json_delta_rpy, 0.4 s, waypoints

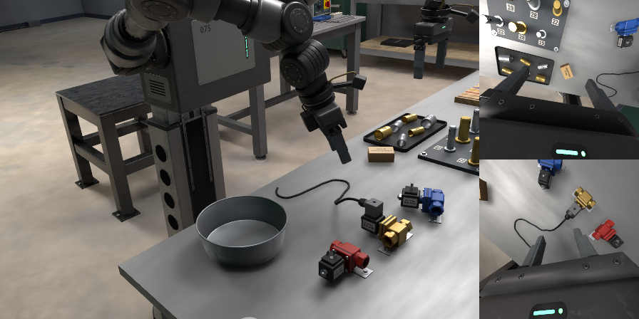R 560 -80 187, 21 28 -94, 80 -59 0, 56. L 552 329 266, 0 0 -100, 0 -100 0, 110. Base. Camera 1058 -805 602, -67 60 -44, 69 72 -8

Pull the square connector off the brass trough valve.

{"right": {"position": {"x": 58.8, "y": 9.5, "z": -37.5}, "rotation": {"roll": 5.3, "pitch": -4.4, "yaw": -38.6}}, "left": {"position": {"x": -0.1, "y": 0.2, "z": 0.0}}}
